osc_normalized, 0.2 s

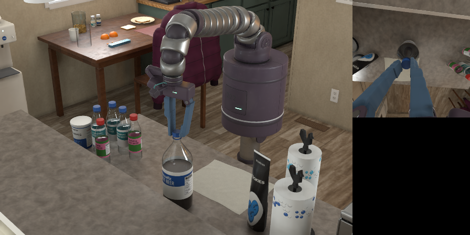R 706 189 301, 0 0 -100, 26 -97 0, 30. Camera 1734 1261 1105, -62 -64 -45, -71 70 -1

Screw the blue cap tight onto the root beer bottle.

[-0.001, 0.001, -0.010, 0.000, 0.000, 0.000, 1.00]
